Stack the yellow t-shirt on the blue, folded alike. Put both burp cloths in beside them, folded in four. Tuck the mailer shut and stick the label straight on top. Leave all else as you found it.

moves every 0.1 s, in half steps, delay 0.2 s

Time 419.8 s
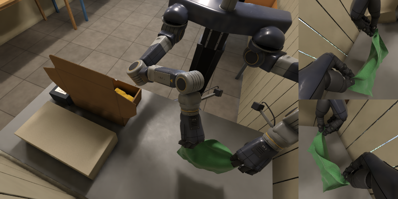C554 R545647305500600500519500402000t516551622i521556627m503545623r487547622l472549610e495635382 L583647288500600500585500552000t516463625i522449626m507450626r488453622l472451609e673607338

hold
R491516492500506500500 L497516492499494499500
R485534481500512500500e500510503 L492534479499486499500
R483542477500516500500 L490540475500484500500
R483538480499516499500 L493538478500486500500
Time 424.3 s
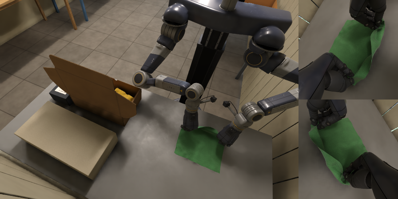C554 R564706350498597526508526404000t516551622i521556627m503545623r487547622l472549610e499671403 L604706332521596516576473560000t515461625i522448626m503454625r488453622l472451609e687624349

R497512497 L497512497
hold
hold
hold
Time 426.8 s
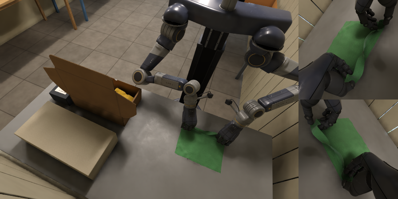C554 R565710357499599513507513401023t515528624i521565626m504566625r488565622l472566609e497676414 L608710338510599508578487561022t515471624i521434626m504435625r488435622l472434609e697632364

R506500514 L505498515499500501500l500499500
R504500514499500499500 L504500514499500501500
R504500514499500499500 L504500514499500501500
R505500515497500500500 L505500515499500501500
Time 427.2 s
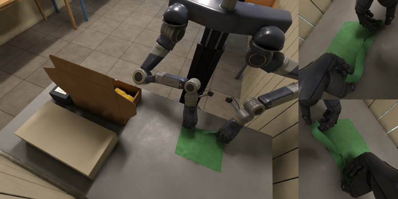C554 R566710359499599511507511401022t515528624i521565625m504565625r487566621l473568609e498677416 L609710341509599507578489562023t515472624i521434626m504434625r488435622l472432609e699632367

R505500515497500500500 L505500515499500501500
R505500515 L505498515499500501500e506498514
R505498515497500500500 L505498515499500501500e508498515
R505498515 L505500515e506500514
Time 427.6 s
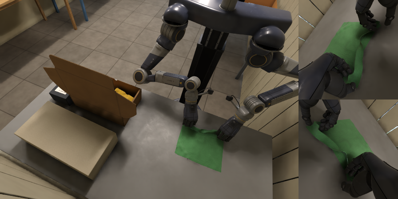C554 R568710363499600510507510401022t515528624i521565625m504565625r487566621l473568609e498678417 L610710344507600506578491562023t515472624i521435626m504434625r488435622l472432609e700633371

R505500515 L505500515499500501500e507500517
R505500515499500499500 L505498515e508500518
R505500515 L505498515499500501500e505502518
R505500515497500500500 L505500515e507500517
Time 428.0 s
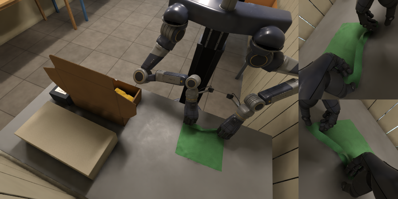C554 R569710366500600508507508401022t515528624i521565625m504565625r487566621l473568609e498679419 L611710347506600505578492562023t515472624i521435626m504434625r488435622l472432609e702633375

R505498515 L506500514499500501500e505498518
R505498515 L505498515e507496517
hold
hold
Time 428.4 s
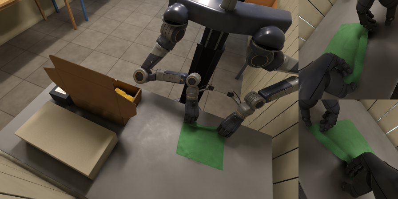C554 R570710368499600507507507401022t515528624i521565625m504565625r487566621l473568609e498679420 L612710350505600504578493562023t515472624i521435626m504434625r488435622l472432609e703633380

hold
hold
L500500503
R499492501497502500500t500491500i500509500m500509500r500509500l500509500 L501492501499498501500t500508500i500491500m500491500r500491500l500491500
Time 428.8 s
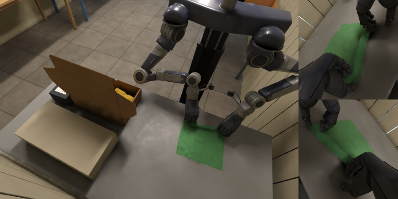C554 R570710368499600507507507401022t515528624i521565625m504565625r487566621l473568609e498680420 L612710350505600504578493562023t515472624i521435626m504434625r488435622l472432609e703633380

R496478502496506499500t500490500i500510500m500510500r500510500l500510500 L501476499497494503500t500509500i500490500m500490500r500490500l500490500
R496466502496508499500 L501466499496492502500
R496464502494508500500 L501464499496490502500
R491468489494510500500e506498484 L498468487497488503500
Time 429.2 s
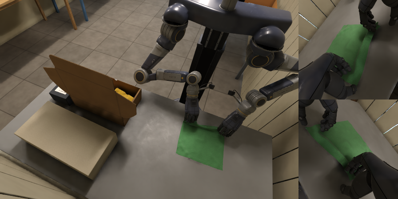C554 R570706368500600505504505400040t515520624i521574625m504574625r487575621l473577609e500680419 L613706349504600503576495565040t515480624i521425626m504425625r488425622l472423609e704631382

R481474470497514497500 L488474468499484504500
R476480457497516497500 L482480454500480506500
R473482455497516497500 L480480450502480504500
R475480456497516497500 L480480453500480503500
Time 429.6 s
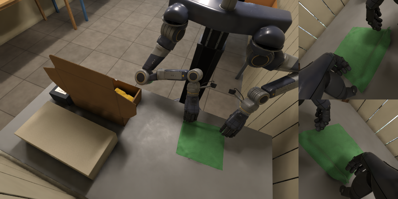C554 R567700362501600502494502400041t515519624i521575625m504575625r487576621l473578609e501680416 L611700343500600502568498574041t515481624i521425626m504424625r488425622l472422609e703634381

R475478456497516497500e499490477 L482480454499480504500
R475478456496516496500e497486476 L482478454499480504500
R475478456496516496500 L480478453499480504500
R481484467497512497500 L484484464500484503500
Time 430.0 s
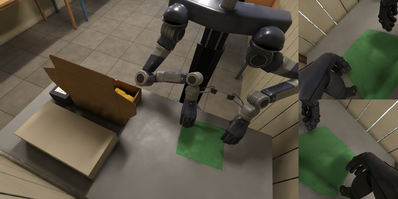C554 R561696351504600499481500402041t515519624i521575625m504575625r487576621l473578609e501678412 L607696331497600503556500583042t515481624i521425626m504424625r488425622l472422609e699639373

R491492486 L492492485
hold
L502498504
hold
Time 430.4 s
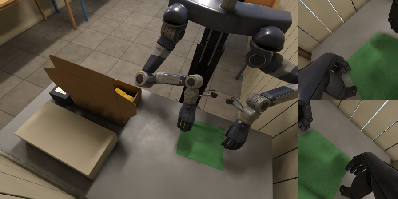C554 R559694346505600498476500403042t515519624i521575625m504575625r487576621l473578609e501677410 L604694326495600503550500587042t515481624i521425626m504424625r488425622l472422609e697641368

R499500501e488488492
Re475470480
Re466458472
Re464452471
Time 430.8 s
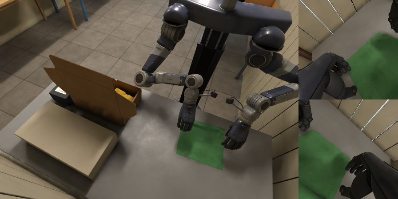C554 R559694346505600498476499403042t515519624i521575625m504575625r487576621l473578609e498674408 L605694326495600502550500587042t515481624i521425626m504424625r488425622l472422609e697641369

Re467450471
Re473452473
hold
hold
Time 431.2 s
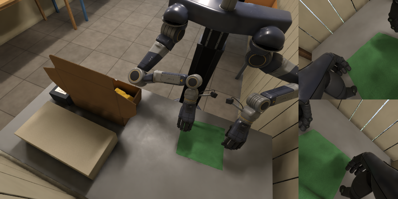C554 R559694347505600498476499403042t515519624i521575625m504575625r487576621l473578609e491663401 L605694327495600502550500587042t515481624i521425626m504424625r488425622l472422609e697641369

hold
hold
R501510499 L499510501
R501522496501498501500 L497522500499498499500e494510495
R501526496e499500501 L496524499
